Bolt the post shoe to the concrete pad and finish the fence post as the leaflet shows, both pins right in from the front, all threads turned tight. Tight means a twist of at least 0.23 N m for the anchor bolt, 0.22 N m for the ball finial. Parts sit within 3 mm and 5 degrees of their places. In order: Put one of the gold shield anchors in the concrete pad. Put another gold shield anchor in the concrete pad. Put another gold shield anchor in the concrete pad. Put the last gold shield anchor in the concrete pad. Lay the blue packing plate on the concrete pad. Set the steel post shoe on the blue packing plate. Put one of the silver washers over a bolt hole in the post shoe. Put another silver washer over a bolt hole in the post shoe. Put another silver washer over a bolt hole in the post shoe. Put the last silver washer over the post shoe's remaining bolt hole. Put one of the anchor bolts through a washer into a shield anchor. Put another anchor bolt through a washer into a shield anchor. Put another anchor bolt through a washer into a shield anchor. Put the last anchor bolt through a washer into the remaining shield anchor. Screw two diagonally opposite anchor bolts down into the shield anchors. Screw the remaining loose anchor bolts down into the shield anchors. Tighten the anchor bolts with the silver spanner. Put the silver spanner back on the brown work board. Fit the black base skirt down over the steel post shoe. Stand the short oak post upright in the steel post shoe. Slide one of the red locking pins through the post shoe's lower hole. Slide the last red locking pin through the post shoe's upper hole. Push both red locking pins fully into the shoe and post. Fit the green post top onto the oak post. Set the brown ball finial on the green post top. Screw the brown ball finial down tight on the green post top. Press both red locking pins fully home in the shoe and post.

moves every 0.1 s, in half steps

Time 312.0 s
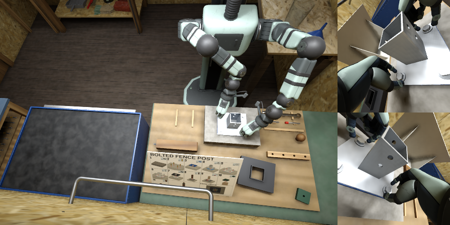C566 R552758354501600499455500411015t512520605i513559605m505537562r492534555e524662395 L579759327500600500586500551015t512480605i513441605m505464562r492467555e624661382

R500488503500472500500 L499486502500472500500
R500490503500476500500 L499490502500478500500
R499490502500484500500 L497492503500484500500
R497494503500492500500 L499494504
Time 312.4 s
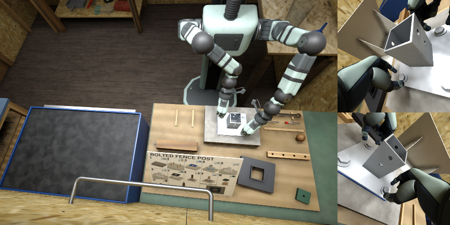C566 R552756354501600499471500404015t512520605i513559605m505537562r492534555e520658396 L579757327499600500576500565015t512480605i513441605m505464562r492467555e623657384

R499498502 L500496503500496500500
hold
hold
hold
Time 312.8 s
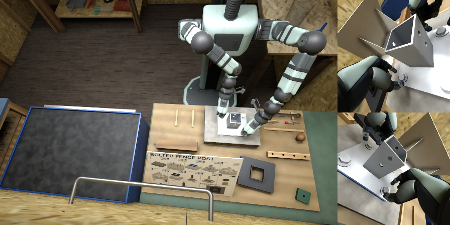C566 R552756354501600499472500404015t512520605i513559605m505537562r492534555e519658396 L579756327499600500575500567015t512480605i513441605m505464562r492467555e623657385

R492488503500494500500
R486478501500486500500
R489482491501476498500
R494494479501466498500
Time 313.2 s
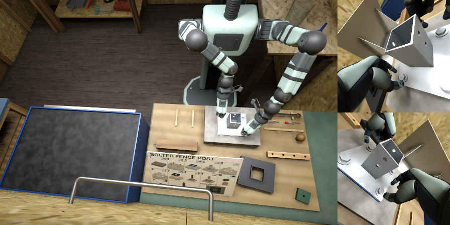C566 R550753352501600500486500401015t512520605i513559605m505537562r492534555e514656397 L579756328499600500575501567015t512480605i513441605m505464562r492467555e623657385

R497500473500462500500
R498500472500464500500 L500498500
R498498472500464500500 L504488501500494500500
R497498473500462500500 L509478505500486500500
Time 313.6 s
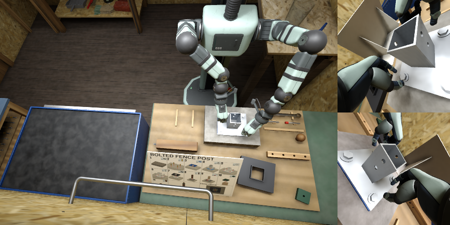C566 R550753345500600500515500401015t512520605i513559605m505537562r492534555e504657396 L580755327499600500572500569015t512480605i513441605m505464562r492467555e623656385

R498498475498464499500 L507482517500476500500
R498498475498464499500 L502492525498468499500
R495498472500462500500 L499498531498464499500
R495498472501462498500 L499498531500464500500
